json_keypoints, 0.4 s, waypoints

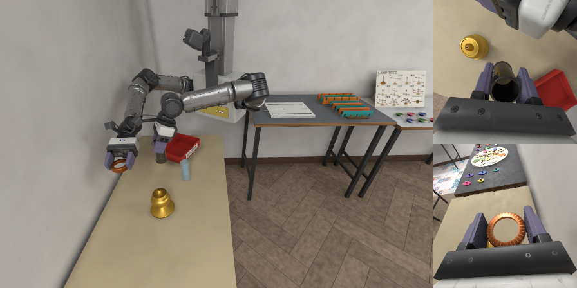R 798 43 220, 81 52 -29, 54 -84 -1, 59. L 658 93 231, 32 -25 -91, -62 -79 0, 38. Camera 1109 610 679, -72 -41 -56, -50 87 0
{"right": {"points": [701.6, -19.2, 255.6, 776.9, 76.1, 220.7, 819.5, 9.3, 220.3]}, "left": {"points": [619.4, 123.5, 340.2, 640.2, 70.2, 230.8, 676.1, 115.9, 230.8]}}

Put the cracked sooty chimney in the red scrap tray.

{"right": {"points": [701.9, -19.5, 256.0, 780.9, 70.1, 221.1, 816.3, 14.6, 220.8]}, "left": {"points": [478.0, 35.1, 324.2, 503.5, -14.4, 214.7, 533.0, 28.8, 214.6]}}
